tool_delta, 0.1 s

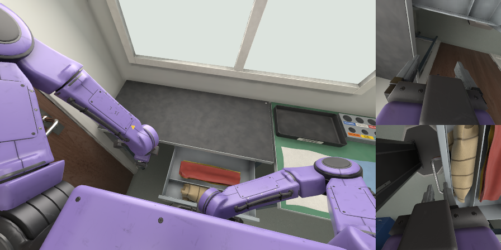R 73 698 24, -1 100 -7, 23 7 97, 26. L -170 616 244, -17 97 18, -22 14 -97, 90. Base. Head 12 58. Camera 1479, 0 85 53, 100 0 0

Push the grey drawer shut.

R501498517491500500500 L499499501500500500500 B500500500
